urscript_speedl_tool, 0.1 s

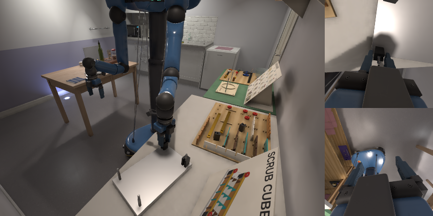R -462 485 950, 0 100 0, -91 0 41, 94. L 15 521 531, 0 100 0, -73 0 -69, 35. Base. Camera 1400, 1 53 85, 100 -1 0

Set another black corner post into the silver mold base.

speedl(in_tool([0.000, 0.000, 0.000, 0.00, 0.00, 0.00]), a=5) # right
rq_move(0) # right
speedl(in_tool([0.000, 0.000, -0.105, 0.00, 0.00, 0.00]), a=5) # left
rq_move(159) # left
set_base([0.000, 0.000, 0.00])
